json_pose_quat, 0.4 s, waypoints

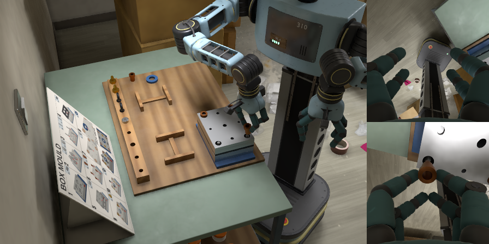R 393 57 138, -16 7 -99, -26 -97 -3, 19, tips 19 -18 131, 19 17 131, -19 8 128, -19 -7 127. L 420 279 246, -1 0 -100, 39 -92 0, 61, tips 19 39 131, 19 -39 131, -19 -38 131, -19 38 131. Base. Camera 1223 560 1037, -53 -51 -68, -67 74 -4
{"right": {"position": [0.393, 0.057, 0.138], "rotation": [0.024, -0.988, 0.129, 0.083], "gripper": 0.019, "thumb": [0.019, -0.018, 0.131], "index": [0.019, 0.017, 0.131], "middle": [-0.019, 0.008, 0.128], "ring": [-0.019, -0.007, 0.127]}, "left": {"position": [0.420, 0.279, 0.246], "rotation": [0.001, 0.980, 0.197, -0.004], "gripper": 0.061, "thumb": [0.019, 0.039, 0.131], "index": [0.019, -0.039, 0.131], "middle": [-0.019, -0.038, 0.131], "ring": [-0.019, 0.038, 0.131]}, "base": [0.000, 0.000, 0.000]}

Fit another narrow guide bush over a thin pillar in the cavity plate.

{"right": {"position": [0.390, 0.057, 0.132], "rotation": [0.006, -0.991, 0.134, 0.015], "gripper": 0.004, "thumb": [0.019, -0.011, 0.129], "index": [0.019, 0.005, 0.127]}, "left": {"position": [0.420, 0.279, 0.247], "rotation": [0.000, 0.980, 0.197, -0.004]}, "base": [0.000, -0.001, 0.000]}
